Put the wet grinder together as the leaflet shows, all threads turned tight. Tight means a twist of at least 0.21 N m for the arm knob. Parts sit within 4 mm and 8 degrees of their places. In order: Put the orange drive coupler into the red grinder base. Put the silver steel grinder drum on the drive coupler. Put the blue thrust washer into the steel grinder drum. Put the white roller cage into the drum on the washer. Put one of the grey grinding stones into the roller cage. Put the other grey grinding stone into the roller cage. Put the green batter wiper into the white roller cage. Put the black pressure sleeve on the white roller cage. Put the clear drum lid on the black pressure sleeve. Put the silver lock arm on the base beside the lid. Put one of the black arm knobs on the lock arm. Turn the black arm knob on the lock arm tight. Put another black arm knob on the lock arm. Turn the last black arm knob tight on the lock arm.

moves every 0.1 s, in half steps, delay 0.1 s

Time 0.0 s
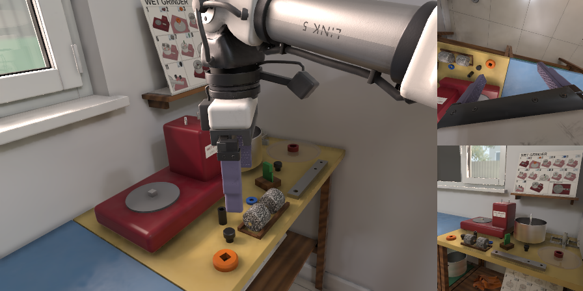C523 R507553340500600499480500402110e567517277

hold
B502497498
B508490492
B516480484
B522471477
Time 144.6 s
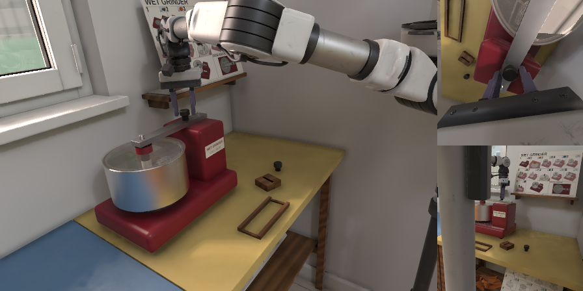C523 R473559458500600500400500501039e516502378

hold
hold
hold
R500500500500508500500
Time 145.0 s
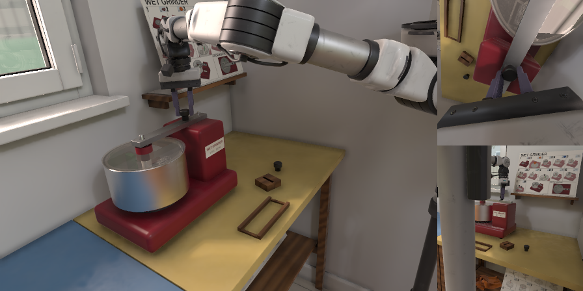C523 R473559458500600500400500501029e516502378

R500500500500544500500
R500500500500584500500
R500500500500604500500
R500500500498608500500e492526499
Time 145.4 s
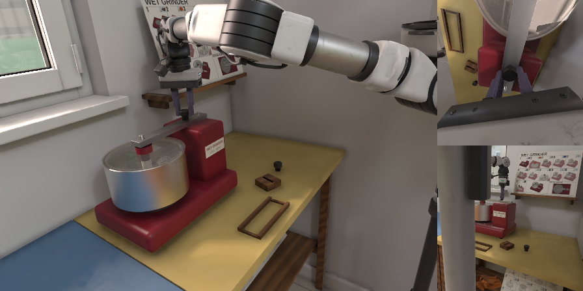C523 R473559457500600500405500531029e515504377

R500500500498608500500
R500500500500608500500
R498500502500608500500
R498500502500610500500
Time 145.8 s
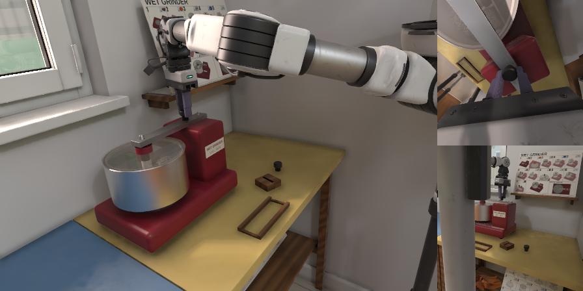C523 R473559457500600500454500589029e514508377

R498500502500610502500
R498500502500608502500
R498500504500608502500
R498500504500608502500
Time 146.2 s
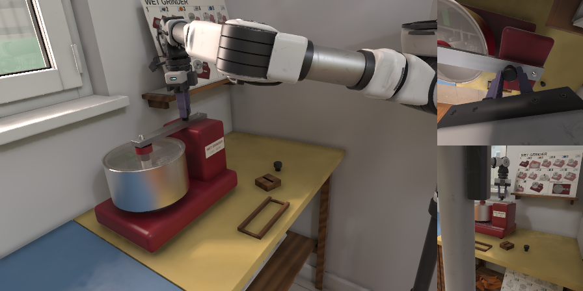C523 R473559457501600500530500595029e513511376

R498500504500610502500
R499498506500610502500
R499498506500610502500
R499498506500608502500
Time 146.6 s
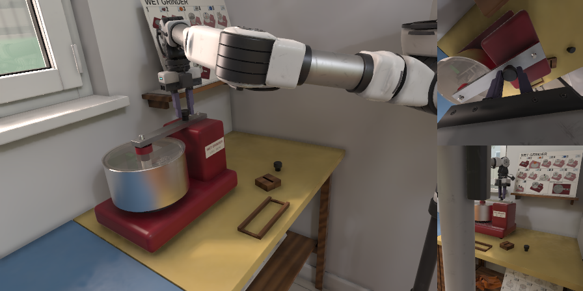C523 R473559457501600500589499546029e512514377

R499498506500608502500
R501498506502610502500
R501498506502610500500
R503498506502610500500
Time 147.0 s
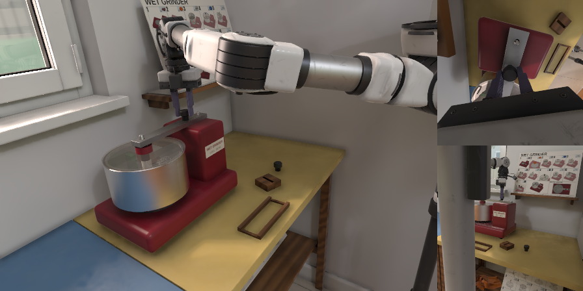C523 R473559457500600499595499470029e512516377

R503498506502610500500
R503498506502610500500
R503498506502610500500
R506498505502610500500
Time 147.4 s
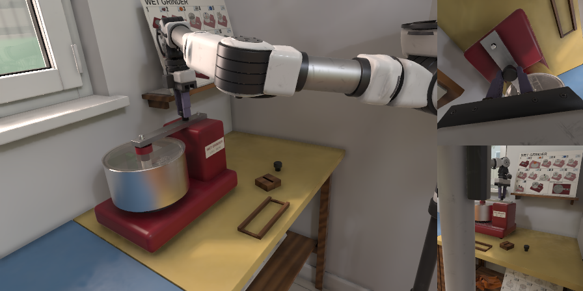C523 R473559457500600499546499411029e512517377

R506498505502610500500
R506498505500602500500
R504498502500566500500
R502498504500528500500
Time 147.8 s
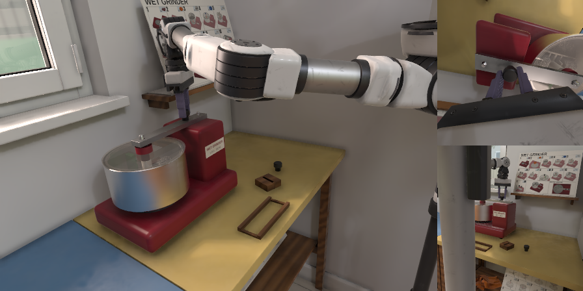C523 R473559457500600499472499404029e511519377

hold
hold
R502498504502502500511
hold
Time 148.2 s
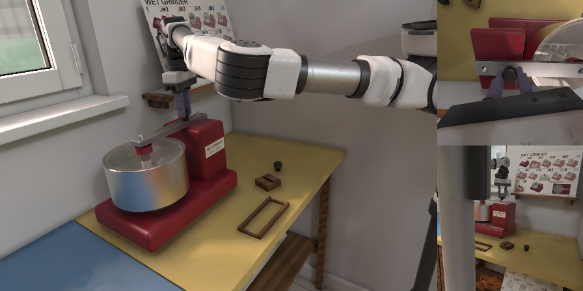C523 R473559457500600499462499408028e511519378

hold
hold
hold
hold
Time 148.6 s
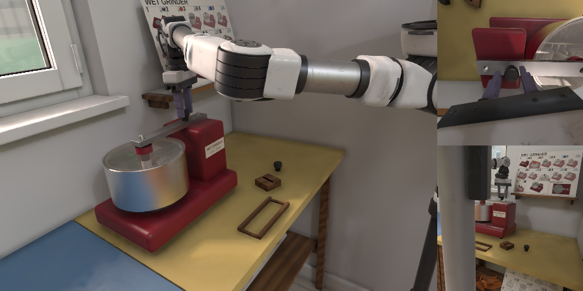C523 R473559458500600500461500408039e511519378

hold
R500480500500500500508
R504458500500498500500e508458503
R527456509500482500500
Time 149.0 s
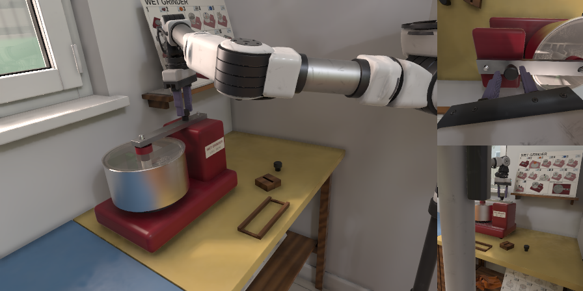C523 R473556458500600500461500408039e511518378

R553472517500464500500
R572496525500446498500
R580514528500434498500
R584530526500428498500
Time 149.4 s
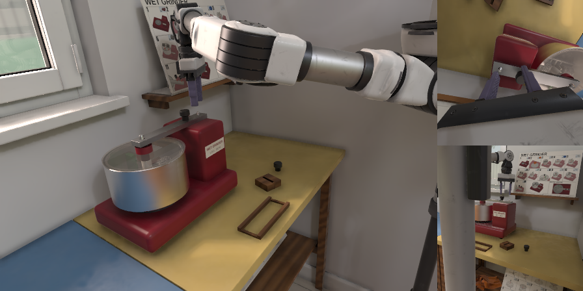C523 R485552461500600500489500401047e513511377

R580542524500426500500
R576552523500426500500
R572556523500426498500
R570558521500426498500
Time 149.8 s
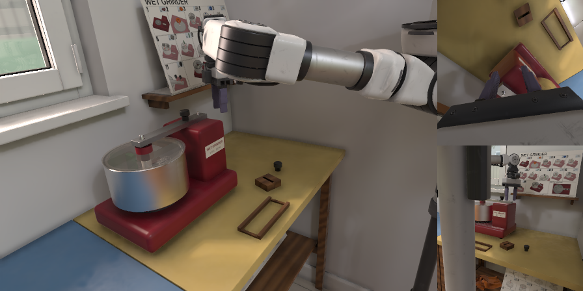C523 R501562467499600499541500409047e513511378

R568560521502426498500
R566562522502428498500
R564564522500428498500
R562566522500426500500
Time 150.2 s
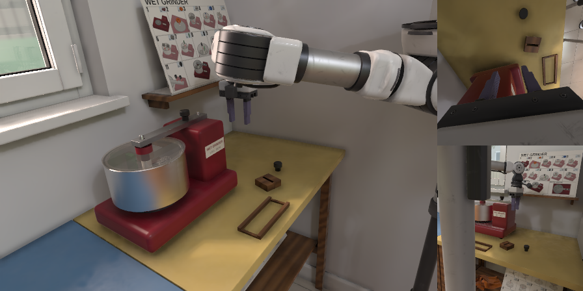C523 R515575472500600500581500442047e512513381

R562566522500426500500
R560566522500426498500
R560568524500426498500
R558570524500426500500
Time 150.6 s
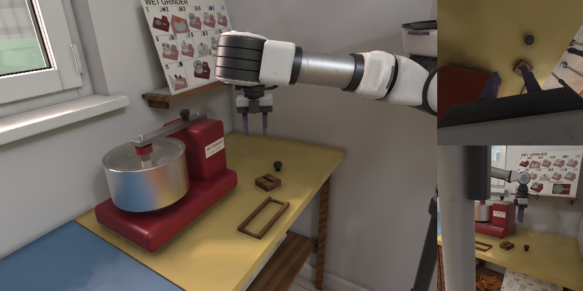C523 R528589476500600499600500492047e511515388

R556570523500428500500
R554568523502430500500
R550564521502434500500
R539550516500448500500
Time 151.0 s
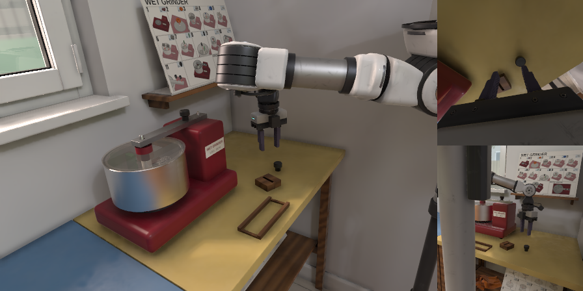C523 R539603482500600500591500542047e511520398

R527534511500464500500
R513516507500482500500
hold
hold
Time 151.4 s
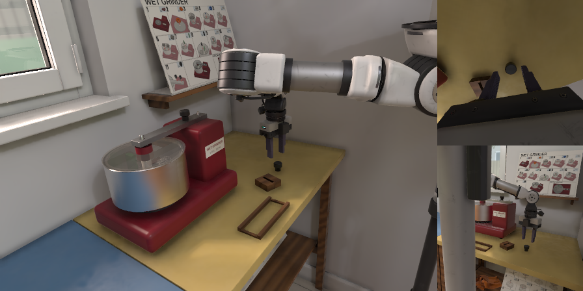C523 R544609484500600500579500561047e512524404

R500500500
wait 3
R505516494
R507532489500498500500
R507544489
